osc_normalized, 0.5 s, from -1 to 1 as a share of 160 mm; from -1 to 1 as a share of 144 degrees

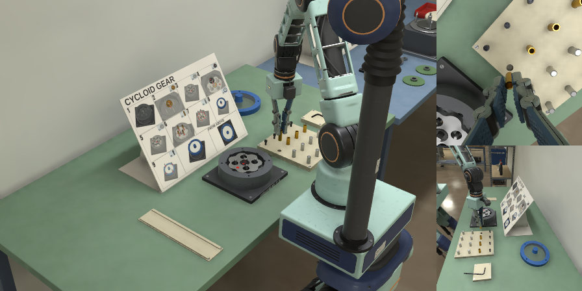R 393 -261 88, 0 0 -100, -49 -87 0, 11. Base. Camera -492 1080 1064, 54 -64 -55, -76 -65 0

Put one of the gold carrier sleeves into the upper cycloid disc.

[-0.047, 0.673, 0.184, 0.000, 0.000, 0.000, 1.00, 0.000, 0.000, 0.000]
